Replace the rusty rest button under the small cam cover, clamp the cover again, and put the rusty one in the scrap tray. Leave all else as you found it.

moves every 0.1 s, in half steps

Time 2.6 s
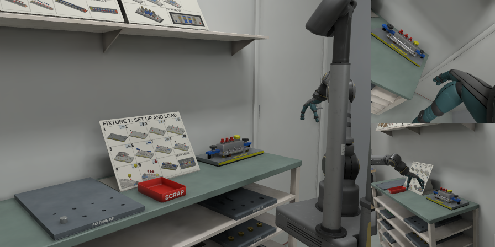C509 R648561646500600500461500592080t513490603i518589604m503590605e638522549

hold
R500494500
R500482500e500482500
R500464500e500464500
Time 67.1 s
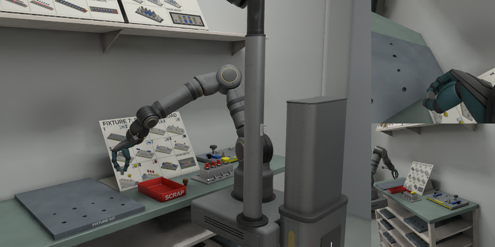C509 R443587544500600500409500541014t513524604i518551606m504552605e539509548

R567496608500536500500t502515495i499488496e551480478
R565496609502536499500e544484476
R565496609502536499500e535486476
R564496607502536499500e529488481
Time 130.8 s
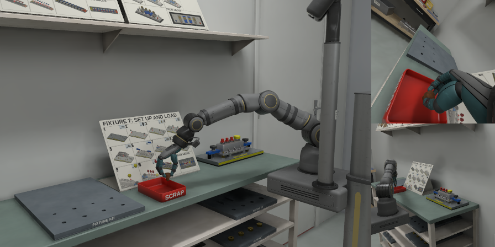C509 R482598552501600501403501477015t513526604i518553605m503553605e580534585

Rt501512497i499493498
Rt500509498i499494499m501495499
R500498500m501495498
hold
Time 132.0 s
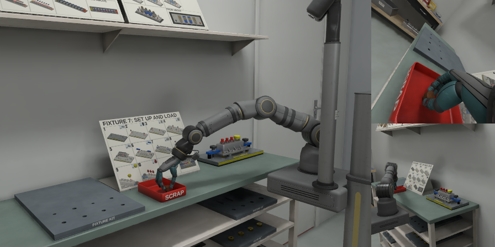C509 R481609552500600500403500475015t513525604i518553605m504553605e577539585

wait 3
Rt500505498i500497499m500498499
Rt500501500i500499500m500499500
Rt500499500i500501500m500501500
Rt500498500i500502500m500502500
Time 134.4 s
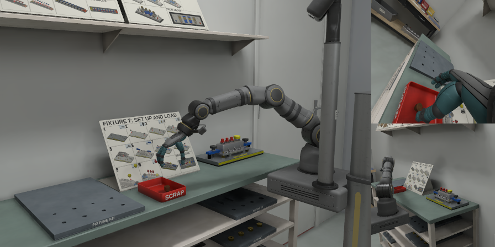C509 R488583544500600500403500475067t512499605i518579605m503579605e584528583

R542462456
R527476473
R514488487
hold
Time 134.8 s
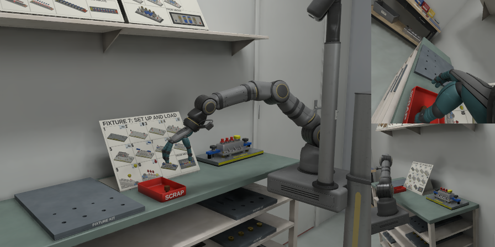C509 R493579538500600500403500475070t512498604i518580605m503580605e588524581

hold
hold
hold
hold
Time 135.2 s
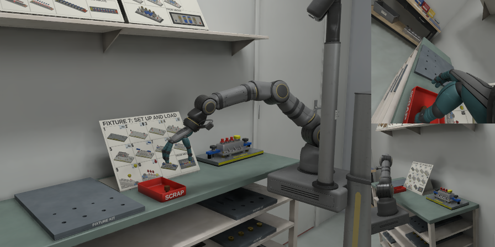C509 R493579538500600500403500475070t512497604i518580605m503580605e588524581

hold
hold
hold
hold
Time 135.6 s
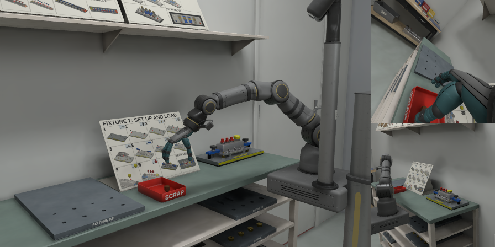C509 R493579538500600500403500475070t512497604i518580605m503580605e588524581

done
